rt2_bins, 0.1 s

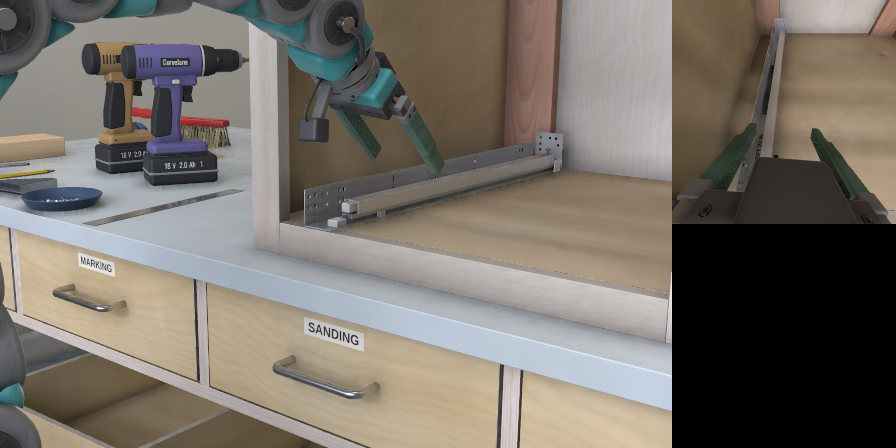R 569 -43 146, 73 7 -68, 0 -100 -10, 80. Camera -270 -666 301, 74 64 -22, 65 -76 0

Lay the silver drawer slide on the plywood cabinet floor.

0 111 124 129 124 130 128 0
